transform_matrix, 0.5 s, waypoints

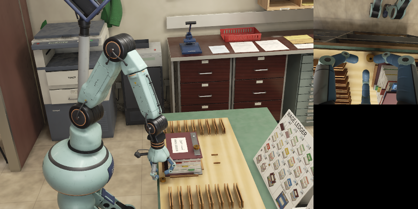R 283 -169 62, 1 0 -100, 45 89 0, 39, tips 0 -27 132, 24 14 133, -24 14 133. Base. Camera 296 -1515 1058, 0 90 -44, 100 -2 -5
matrix: -0.895 0.447 0.008 0.283 0.447 0.895 -0.001 -0.169 -0.007 0.003 -1.000 0.062; gripper: 0.039; thumb: 0.000 -0.027 0.132; index: 0.024 0.014 0.133; middle: -0.024 0.014 0.133
base: 0.000 0.000 0.000

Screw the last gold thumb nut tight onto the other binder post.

matrix: -0.895 0.446 0.010 0.289 0.446 0.895 -0.002 -0.158 -0.010 0.003 -1.000 0.011
